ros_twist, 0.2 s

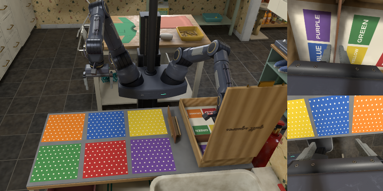R 398 -323 221, 0 0 -100, 0 -100 0, 110. L 625 247 51, 0 0 -100, -100 0 0, 22. Base. Camera 1396 -219 946, -78 9 -62, 11 99 2

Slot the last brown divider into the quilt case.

right_twist: {linear: {x: 0.000, y: 0.000, z: 0.000}, angular: {x: 0.00, y: 0.00, z: 0.00}}
right_gripper: {position: 0.110}
left_twist: {linear: {x: 0.000, y: -0.001, z: 0.070}, angular: {x: 0.00, y: 0.00, z: 0.00}}
left_gripper: {position: 0.022}
cmd_vel: {linear: {x: 0.000, y: 0.000}, angular: {z: 0.00}}
